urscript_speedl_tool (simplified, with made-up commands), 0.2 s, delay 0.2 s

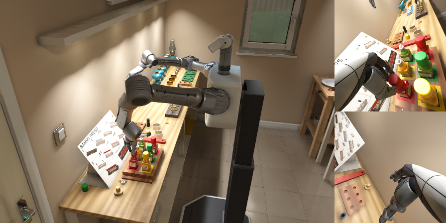R -236 751 1793, 0 100 0, -96 0 -28, 104, tips 9 -10 133, 25 112 135, 6 113 135, -11 113 131. L -203 920 1220, 0 100 1, 40 1 -92, 24, tips 15 -28 133, 27 -73 136, 6 -64 133, -11 -47 60. Base. Camera 1915, 0 48 88, 100 0 0

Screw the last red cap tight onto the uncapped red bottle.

right: speedl(in_tool([0.000, 0.000, 0.000, 0.00, 0.00, 0.00]), a=5)
right: rq_move(0)
right: set_thumb([0.000, 0.000, 0.000])
right: set_index([0.000, 0.000, 0.000])
right: set_middle([0.000, 0.000, 0.000])
right: set_ring([0.000, 0.000, 0.000])
left: speedl(in_tool([-0.029, 0.005, -0.107, 0.00, 0.00, -0.15]), a=5)
left: rq_move(151)
left: set_thumb([-0.001, 0.008, 0.002])
left: set_index([0.000, 0.000, 0.000])
left: set_middle([0.002, -0.021, 0.003])
left: set_ring([0.000, 0.001, 0.019])
set_base([0.000, 0.000, 0.00])
